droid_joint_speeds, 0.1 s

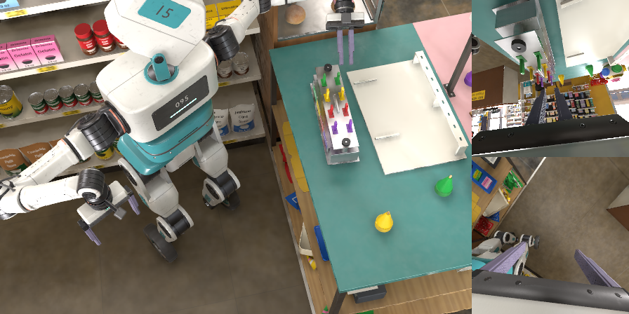R joints 125 91 -94 135 -68 112 -132, 260 -360 288, 0 0 -100, 0 -100 0, 128. L joints 122 123 -108 71 133 -92 -89, 273 603 220, 66 -58 -48, 67 75 1, 22. Torso joints 375. Base. Camera 1011 -457 1728, -41 30 -86, 66 75 -6

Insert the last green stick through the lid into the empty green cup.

[0.00, 0.00, 0.00, 0.00, 0.00, 0.00, 0.00, 0.00, 0.34, -1.23, -0.70, -1.39, 0.45, -0.65, -0.58, 0.52, 0.000, 0.000, 0.000, 0.00]
